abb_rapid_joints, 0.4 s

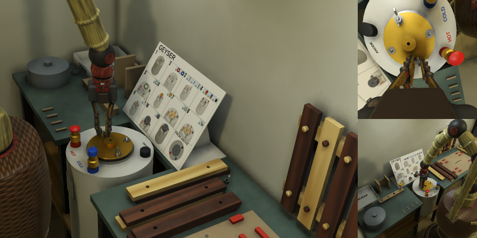R joints -18 4 44 110 0 22 123, 415 125 66, 0 0 -100, -97 26 0, 17. Torso joints 262. Base. Camera 5 -1181 986, 40 74 -54, 90 -43 7
MoveAbsJ [-18.0,4.2,43.9,110.4,-0.1,21.6,123.0], vmax, fine, tool0;
g_MoveTo 16.7;
Set_torso [261.7];
Set_base [0.0,0.0,0.0];

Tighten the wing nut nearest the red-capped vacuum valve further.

MoveAbsJ [-18.0,4.1,43.8,110.4,-0.1,21.7,124.1], vmax, fine, tool0;
g_MoveTo 31.6;
Set_base [0.1,-0.1,0.0];
